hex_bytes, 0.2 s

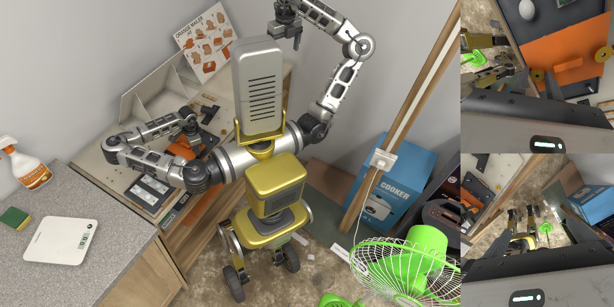R 156 650 987, 0 100 0, 90 0 43, 110. L -208 1011 830, 0 100 1, -40 -1 92, 32. Base. Camera 1088, -4 78 62, 100 6 0

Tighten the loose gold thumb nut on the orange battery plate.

8008008008008008000008008008008017FBABCFF0800800800
